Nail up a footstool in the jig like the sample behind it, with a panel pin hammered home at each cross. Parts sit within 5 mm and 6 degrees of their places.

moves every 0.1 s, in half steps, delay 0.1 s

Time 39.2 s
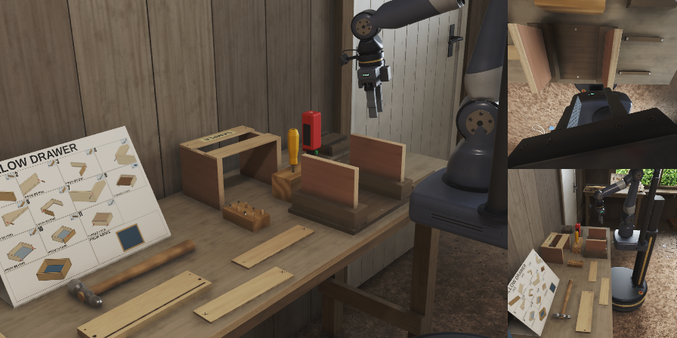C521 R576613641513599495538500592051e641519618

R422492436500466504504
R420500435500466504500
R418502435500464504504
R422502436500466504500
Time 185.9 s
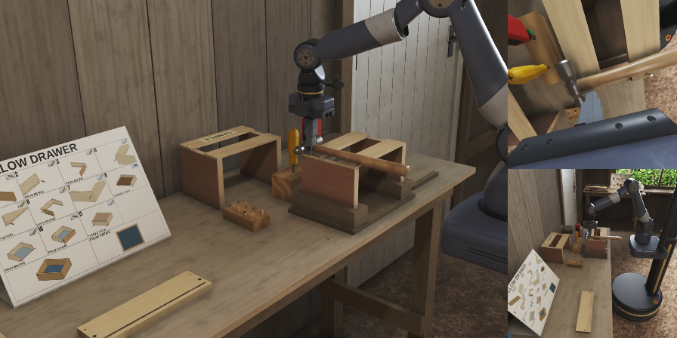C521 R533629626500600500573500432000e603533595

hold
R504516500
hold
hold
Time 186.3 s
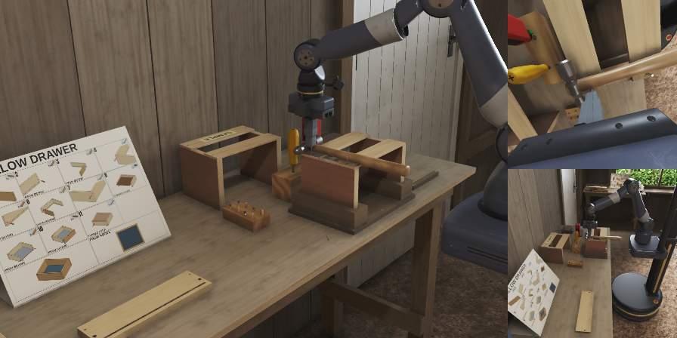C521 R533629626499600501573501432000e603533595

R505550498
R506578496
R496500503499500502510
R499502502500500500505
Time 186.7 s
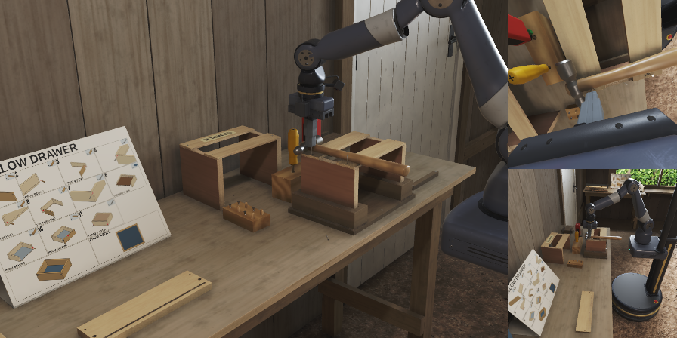C521 R533629626499600501573501432003e603533595

R502504501
hold
hold
R503498499
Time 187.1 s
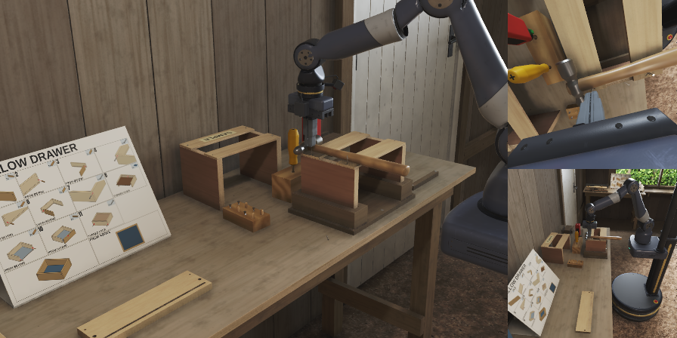C521 R533629626499600501573501432000e603533595

R503492499
R502484501
R504480502500500500516
R508480506
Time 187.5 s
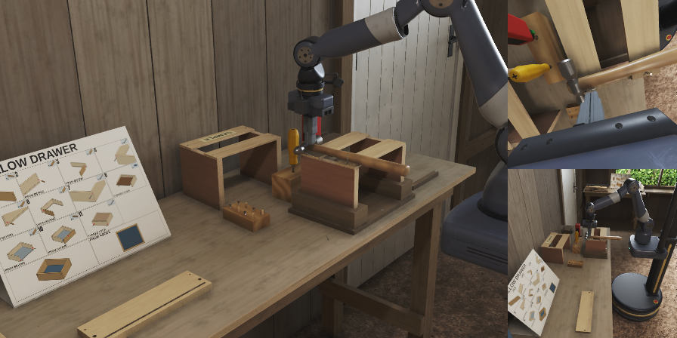C521 R533627626499600501573501432000e604533595

R513484510
R509490509
hold
hold
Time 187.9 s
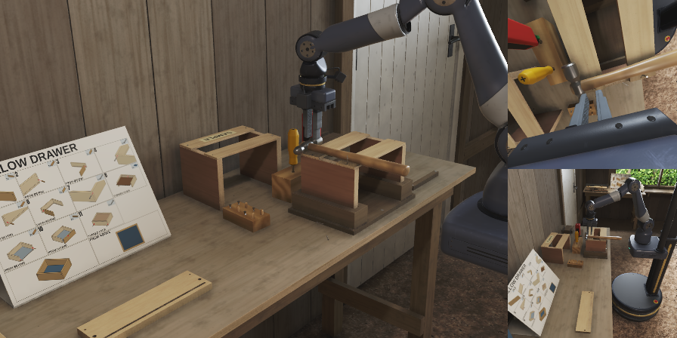C521 R534624628499600501573501432016e606532595

hold
hold
hold
hold
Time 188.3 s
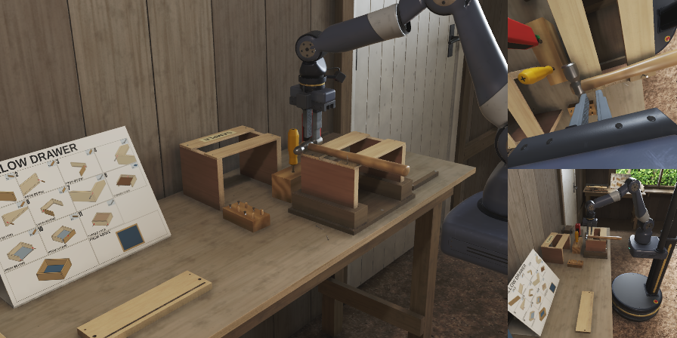C521 R534624628499600501573501432016e606532595

hold
R505496503
R515486516500498500500
R525474532502492501500
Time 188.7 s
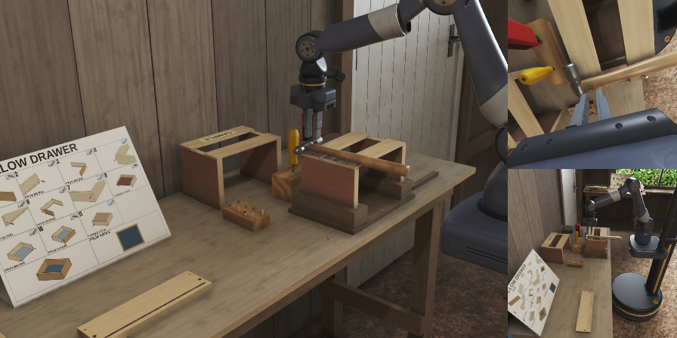C521 R535624628499600501573501432016e606531595

R534474554505482498500
R541478573507472494500
R544482585507468494500
R547482589507466494500
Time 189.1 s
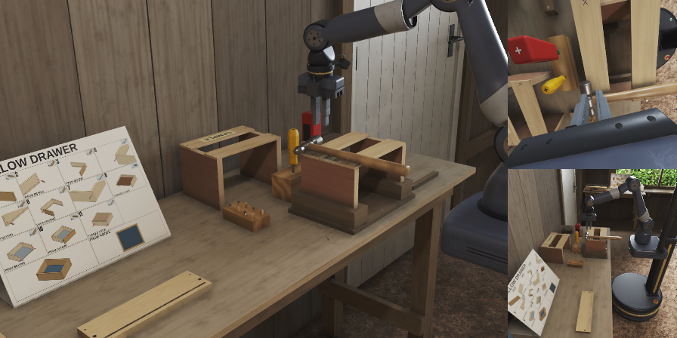C521 R542619642501600504583502444016e609530597

R547482589509464495500
R546484586509466495500
R545488588511466496500
R545494588511464496500
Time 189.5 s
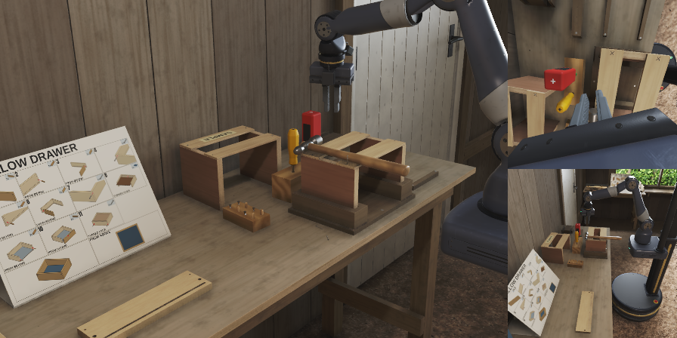C521 R552615661502599511595501468016e613531603

R546496586511466496500
R545498588510466498500
R543502587509466500500
R542506584511466501500
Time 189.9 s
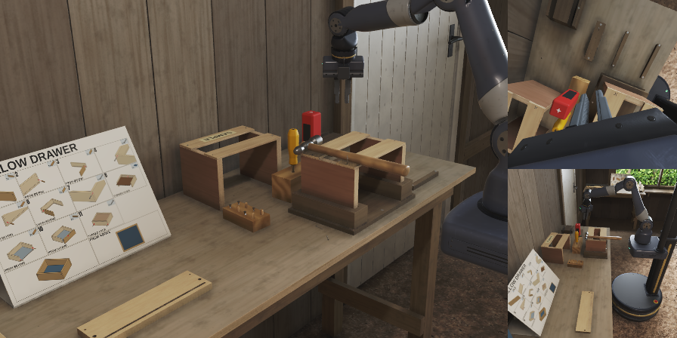C521 R561615681500598518600501494016e616532609

R537520575511464501500
R533540566511464501500
R529558560510466502500
R526568557509466504500
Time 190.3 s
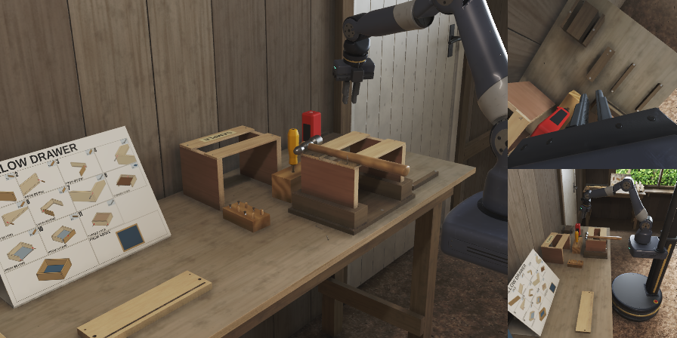C521 R568622697493597525598501521016e618534617

R525574554511464505500
R524576551511464505500
R524576551509466504500
R523574551509466504500
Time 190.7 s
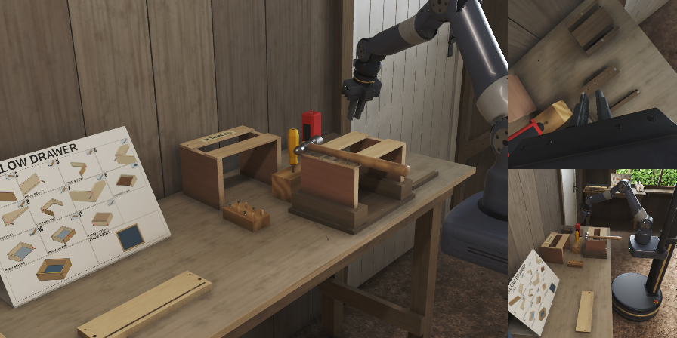C521 R574641711481594528587502549016e620542629

R523572549511466505500
R524570547511466505500
R521562541509470504500
R514546531505478503500
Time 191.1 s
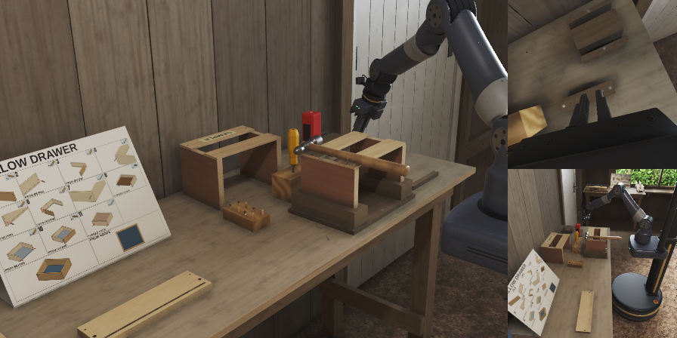C521 R578655720472592529574502567016e621550638

R509524518504488500500
R503506504
R501498498
hold
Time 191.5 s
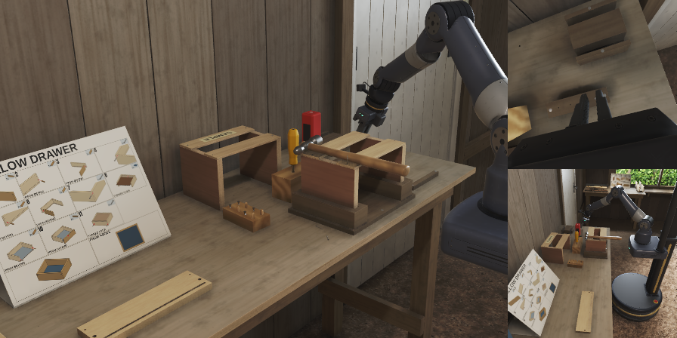C521 R580660724469591529569500573016e622555643

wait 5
R499498497
hold
hold
hold
R503510499499498502500
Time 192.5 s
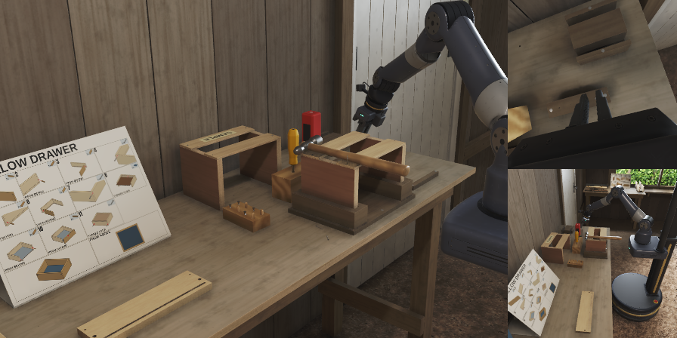C521 R579660724470591529569500573016e622555643

R502522501
R502522501
R501516498
R501508498
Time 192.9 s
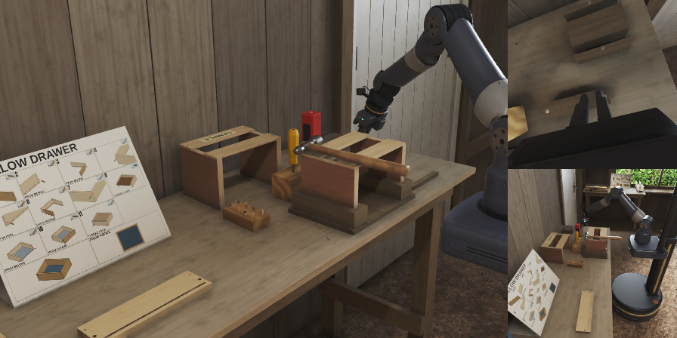C521 R580663724469591528568501573016e622557645

hold
hold
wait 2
R501498498500500500484
hold
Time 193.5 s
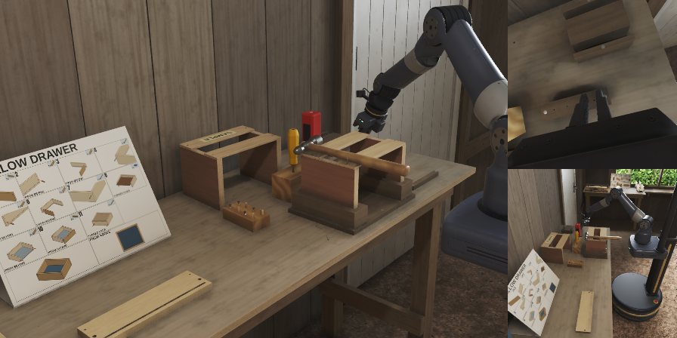C521 R580664724469591528568501573012e622558645

hold
hold
hold
hold
R501488498
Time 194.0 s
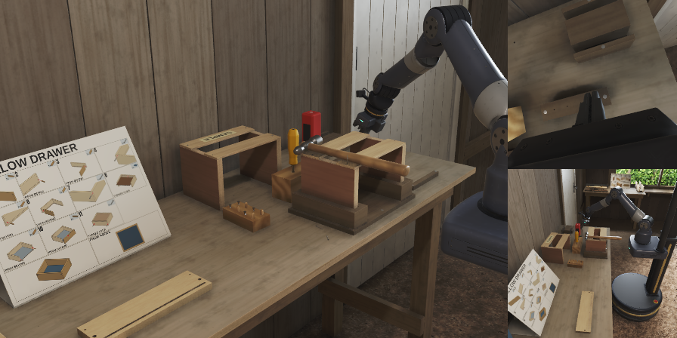C521 R580664724469591528568501573002e622558645

R501474498
R499458493500504500500
R495444487500508500500
R488432470498518499500
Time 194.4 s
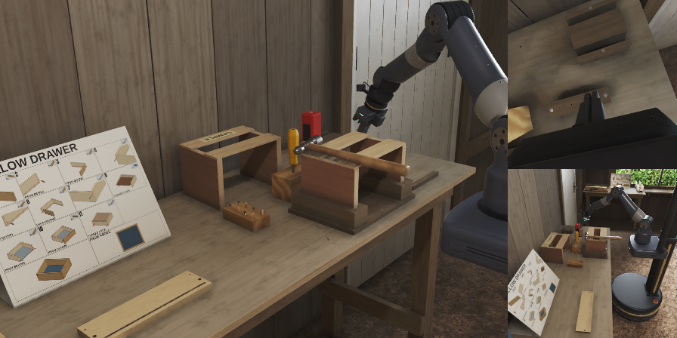C521 R579658723469591529570501572002e622555643

R482424454498528499500
R475420446497534496500
R476420444496536498500
R476420444496536498500
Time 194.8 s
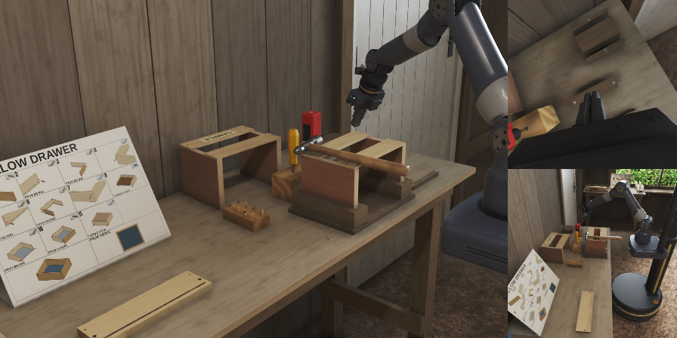C521 R575642714477592533583501555002e621544632

R476420444496536498500
R476420444496536498500
R476422442496536498500
R476428440496536498500
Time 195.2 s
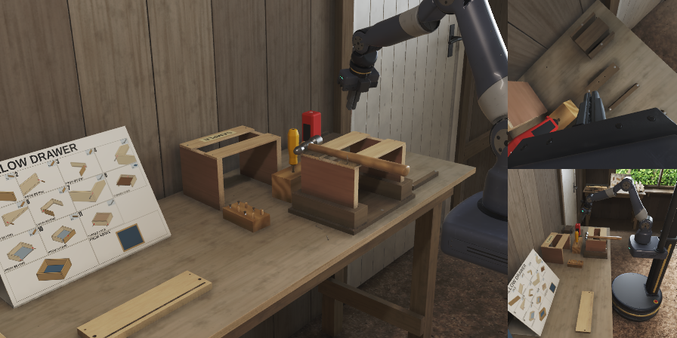C521 R569624701488593536595501531002e620535618

R472440438498536499500
R467456429497536501500
R466476422496536500500
R462490416496536500500
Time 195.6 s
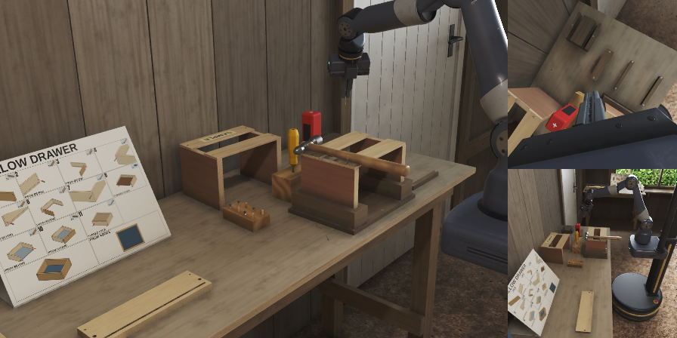C521 R563613686498593536600500504002e619530608

R458496411496536500500
R457498409497536501500
R459500410496536503500
R457500409496536503500
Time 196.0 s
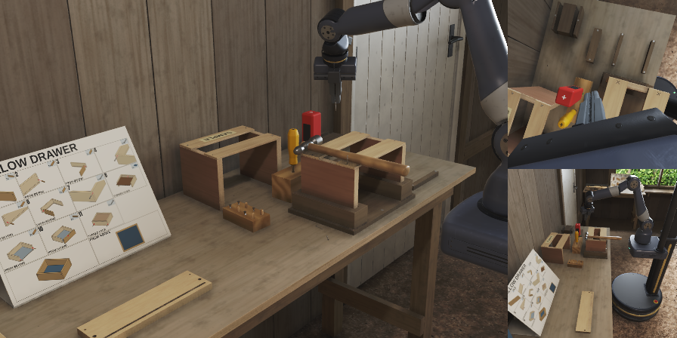C521 R553612667508594533597500477002e614529601

R457500409495536502500
R457502409495536502500
R459508410497534501500
R457516409497534501500
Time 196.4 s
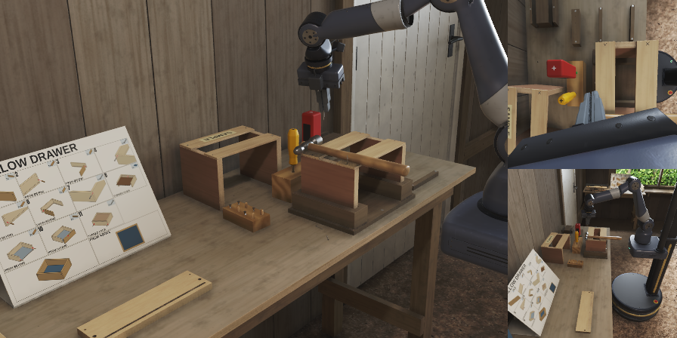C521 R544612647515595527587500452002e609530596

R459524414496534503500
R467536429496528503500
R479544450497520501500
R491546473499510502500
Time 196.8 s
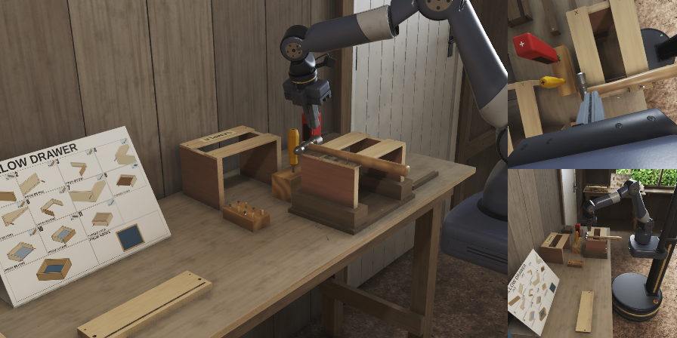C521 R535619629520596522575500433002e601534592

R499540493
R504522502
R504506502
hold
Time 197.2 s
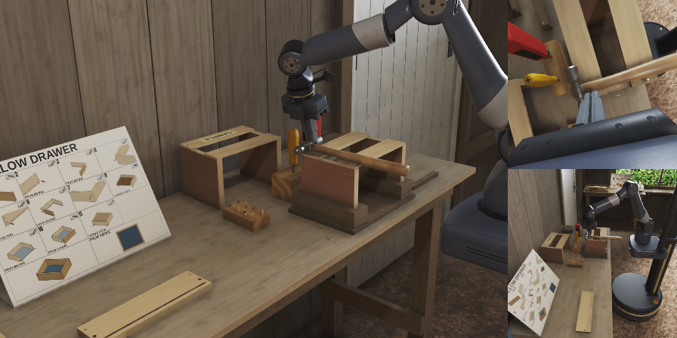C521 R535626627520596521573500431002e597536591

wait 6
R504500502
hold
R504498502
hold
hold
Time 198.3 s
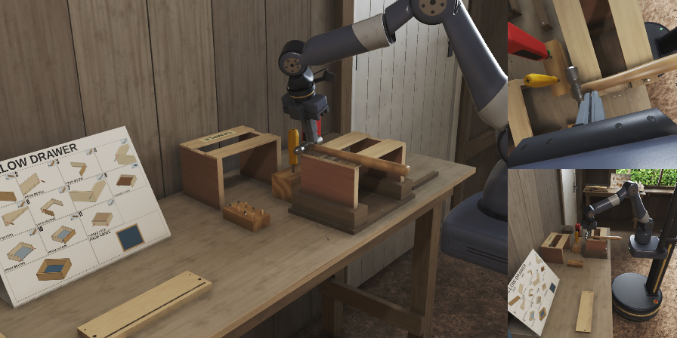C521 R535626628520596521573500431002e597536591

R505506503502500501500
R508512506505500503500
R508512506
R506506505
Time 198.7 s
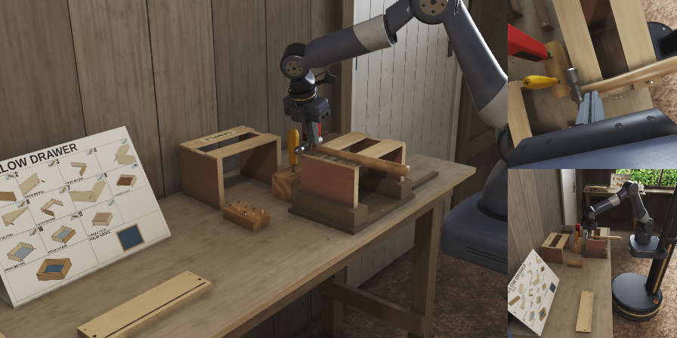C521 R536628628519595523573502431002e598536591

R506504505
hold
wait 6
R504496502
hold
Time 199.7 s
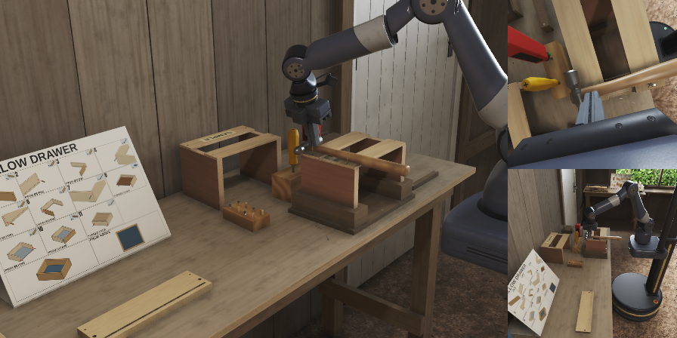C521 R536629629519595523573503431002e598535592

R504498502
hold
hold
hold
R504500502
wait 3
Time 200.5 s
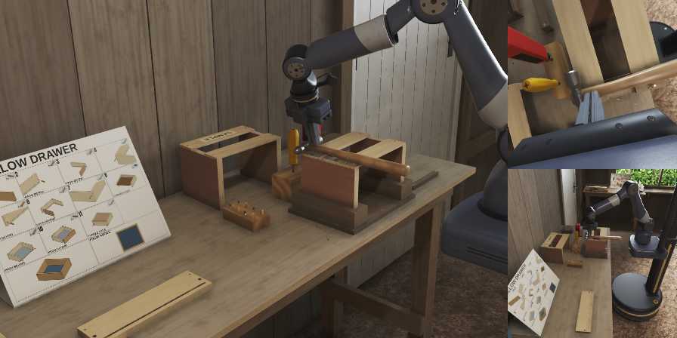C521 R536629630519595523573503431002e598535592

hold
hold
hold
R504500502
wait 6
R504502502
R504504502
hold
hold
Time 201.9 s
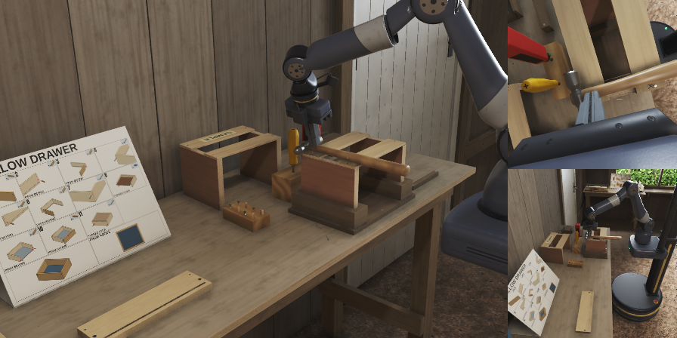C521 R537629630519595523573503431002e598535592

hold
R503502499500500500510
R503502499500500500507
hold
hold
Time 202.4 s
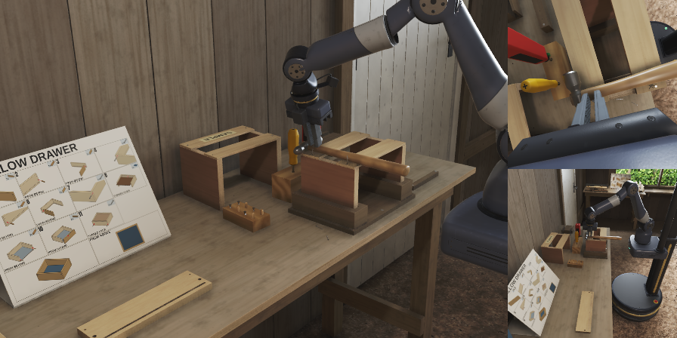C521 R537630630519595523573503431010e598536592

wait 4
R502494501
R502488501
R502486501
R502486501499500502492
